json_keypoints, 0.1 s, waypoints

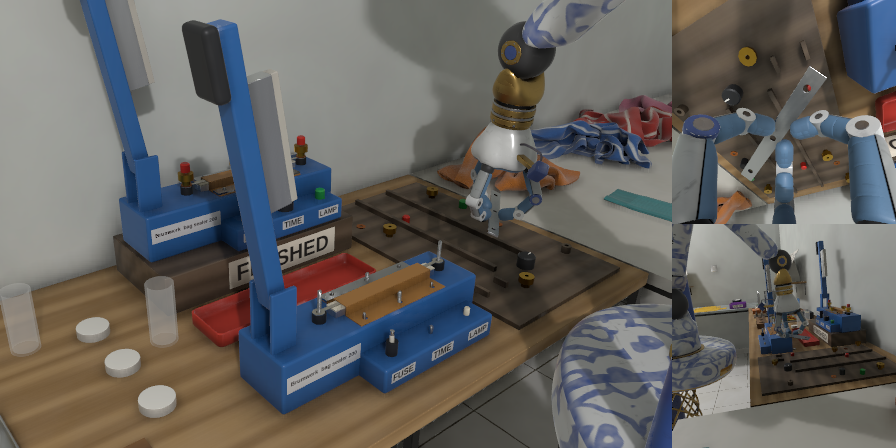R 411 189 104, 6 5 -100, 31 95 6, 17, tips 0 -18 133, 13 8 131, -14 8 131. Base. Camera -494 504 528, 90 -8 -43, -8 -100 3
{"arm": {"points": [403.5, 182.7, 224.0, 405.0, 171.0, 103.2, 416.5, 206.0, 105.5], "thumb": [0.0, -18.2, 133.1], "index": [12.8, 8.0, 131.1], "middle": [-13.6, 8.3, 131.2]}, "base": [0.0, 0.0, 0.000]}

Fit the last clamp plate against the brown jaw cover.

{"arm": {"points": [370.0, 202.6, 236.3, 384.2, 202.3, 116.7, 381.0, 223.7, 118.2], "thumb": [0.0, -15.3, 131.3], "index": [12.4, 6.9, 130.1], "middle": [-13.4, 7.7, 130.9]}, "base": [0.7, -0.8, 0.000]}
